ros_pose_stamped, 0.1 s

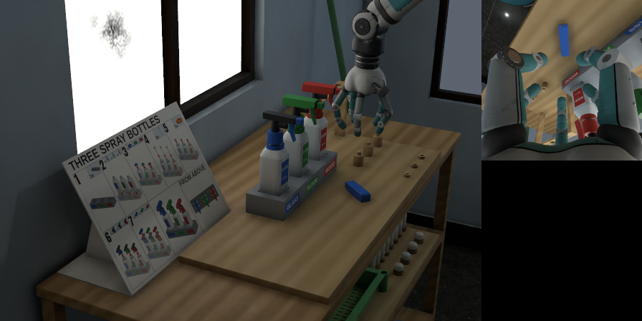R 531 -89 202, 2 -1 -100, 98 -17 2, 75, tips 0 -46 146, 44 -14 147, 27 37 147, -27 37 147, -43 -14 147. Base. Camera -51 1645 882, 43 -81 -40, -88 -47 1
pose: {position: {x: 0.5312, y: -0.0890, z: 0.2017}, orientation: {x: 0.766, y: 0.643, z: 0.003, w: 0.009}}
gripper: {position: 0.0752}
thumb: {thumb_x: 0.0000, thumb_y: -0.0459, thumb_z: 0.1463}
index: {index_x: 0.0442, index_y: -0.0140, index_z: 0.1468}
middle: {middle_x: 0.0266, middle_y: 0.0366, middle_z: 0.1465}
ring: {ring_x: -0.0266, ring_y: 0.0370, ring_z: 0.1469}
little: {little_x: -0.0434, little_y: -0.0143, little_z: 0.1470}
base: {forward: 0.0000, left: 0.0000, turn_left: 0.000}

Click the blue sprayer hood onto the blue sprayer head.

pose: {position: {x: 0.5224, y: -0.0843, z: 0.1558}, orientation: {x: 0.633, y: 0.774, z: -0.001, w: 0.004}}
gripper: {position: 0.0753}
thumb: {thumb_x: 0.0000, thumb_y: -0.0460, thumb_z: 0.1463}
index: {index_x: 0.0440, index_y: -0.0140, index_z: 0.1468}
middle: {middle_x: 0.0268, middle_y: 0.0367, middle_z: 0.1465}
ring: {ring_x: -0.0265, ring_y: 0.0368, ring_z: 0.1468}
little: {little_x: -0.0432, little_y: -0.0143, little_z: 0.1471}
base: {forward: -0.0001, left: -0.0001, turn_left: 0.000}
